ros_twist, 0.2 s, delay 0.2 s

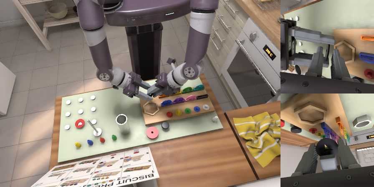R 431 -89 128, 23 73 -64, -95 30 -1, 45. L 437 -77 140, -19 -60 -78, 22 74 -63, 21. Base. Camera 824 -169 776, -53 5 -85, 19 98 -6

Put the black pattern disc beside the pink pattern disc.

right_twist: {linear: {x: 0.001, y: 0.003, z: 0.001}, angular: {x: 0.00, y: 0.00, z: 0.00}}
right_gripper: {position: 0.042}
left_twist: {linear: {x: 0.000, y: -0.002, z: 0.001}, angular: {x: 0.00, y: 0.00, z: 0.00}}
left_gripper: {position: 0.000}
cmd_vel: {linear: {x: 0.000, y: 0.000}, angular: {z: 0.00}}
